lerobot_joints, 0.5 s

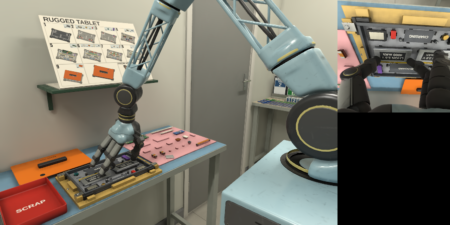R joints -1 35 10 117 -26 19 -53, 685 87 52, 21 -1 -98, 8 100 1, 71, tips 0 -48 176, 30 109 170, 0 46 178, -30 112 167. Torso joints 479. Base. Camera -9 570 461, 66 -71 -25, -73 -68 0
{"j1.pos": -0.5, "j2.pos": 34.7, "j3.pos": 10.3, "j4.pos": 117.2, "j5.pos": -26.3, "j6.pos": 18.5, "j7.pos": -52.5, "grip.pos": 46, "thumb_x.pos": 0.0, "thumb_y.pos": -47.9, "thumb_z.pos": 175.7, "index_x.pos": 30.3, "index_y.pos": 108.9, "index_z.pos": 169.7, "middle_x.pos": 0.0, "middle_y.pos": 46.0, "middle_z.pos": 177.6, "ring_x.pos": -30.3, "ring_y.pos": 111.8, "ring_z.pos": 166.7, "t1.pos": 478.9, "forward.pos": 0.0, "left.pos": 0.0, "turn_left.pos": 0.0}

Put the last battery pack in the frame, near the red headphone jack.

{"j1.pos": -1.2, "j2.pos": 35.8, "j3.pos": 9.4, "j4.pos": 117.1, "j5.pos": -26.8, "j6.pos": 17.4, "j7.pos": -52.0, "grip.pos": 37, "thumb_x.pos": 0.0, "thumb_y.pos": -40.5, "thumb_z.pos": 174.7, "index_x.pos": 30.3, "index_y.pos": 109.2, "index_z.pos": 169.9, "middle_x.pos": 0.0, "middle_y.pos": 33.7, "middle_z.pos": 176.0, "ring_x.pos": -30.3, "ring_y.pos": 114.3, "ring_z.pos": 164.6, "t1.pos": 478.8, "forward.pos": 0.0, "left.pos": 0.0, "turn_left.pos": 0.0}
